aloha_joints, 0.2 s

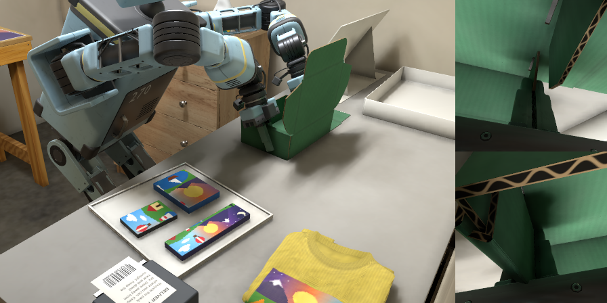R joints 147 6 -120 106 80 -68 113, 520 -19 25, 46 -12 -88, 22 98 -1, 10. L joints 132 50 -102 114 67 -65 59, 578 206 53, 52 -11 -85, 21 98 0, 2. Torso joints 342. Base. Camera 860 -1009 591, -37 79 -49, 90 45 3
[2.305, 0.875, -1.785, 1.996, 1.173, -1.129, 1.025, 0.02, 2.563, 0.113, -2.090, 1.842, 1.400, -1.195, 1.968, 0.09, 0.342, 0.000, 0.000, 0.000]

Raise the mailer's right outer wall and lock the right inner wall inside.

[2.297, 0.863, -1.790, 1.976, 1.201, -1.121, 0.995, 0.00, 2.529, 0.091, -2.126, 1.830, 1.363, -1.190, 1.986, 0.07, 0.341, 0.000, 0.000, 0.000]
